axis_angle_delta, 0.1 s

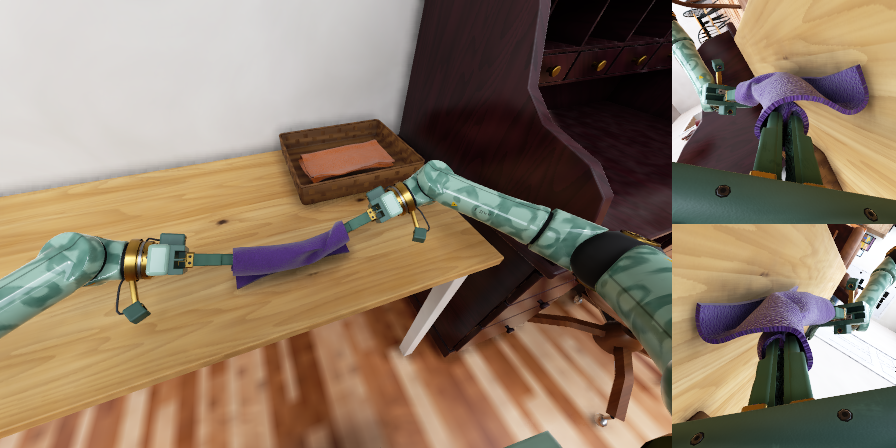R 541 -122 861, -5 92 -38, -65 26 72, 3. L 521 108 859, 5 -92 -38, 61 33 -72, 5. Base. Head -14 46. Camera 205 -20 1239, 68 -17 -72, -25 -97 0

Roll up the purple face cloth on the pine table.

right position: 0.2 0.0 0.5; rotation: 0.72 -0.57 0.40 0.5; gripper: 0.0
left position: 0.2 0.0 0.5; rotation: -0.60 -0.68 -0.41 0.6; gripper: 0.7
base: 0.0 0.0 0.0
head: 0.1 0.0
